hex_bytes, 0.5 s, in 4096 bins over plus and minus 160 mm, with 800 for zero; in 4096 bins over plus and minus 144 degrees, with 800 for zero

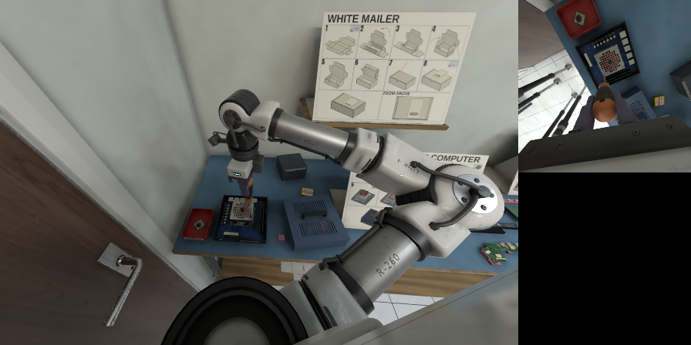R -34 375 319, 1 100 0, 25 0 97, 31. Base. Head -16 45. Camera 620, 0 71 71, 100 0 0

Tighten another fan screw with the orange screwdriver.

7F27DE8007FF7FF48CCE0800800800800800
